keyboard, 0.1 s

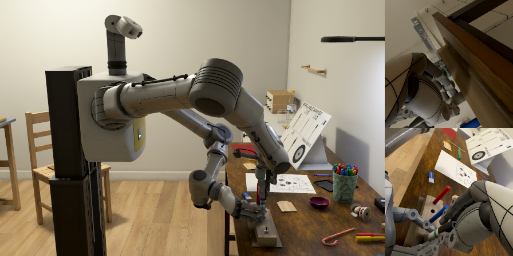R 227 499 1164, 0 100 0, 32 1 95, 12, tips 16 33 134, 26 60 135, 7 62 136, -11 46 60. L 221 564 1157, 98 20 4, -2 -10 100, 11, tips 16 -32 134, 26 -60 135, 6 -59 135, -11 -58 131. Base. Camera 622, 0 23 97, 100 1 0

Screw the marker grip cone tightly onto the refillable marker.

R> e5 x12 L> x11
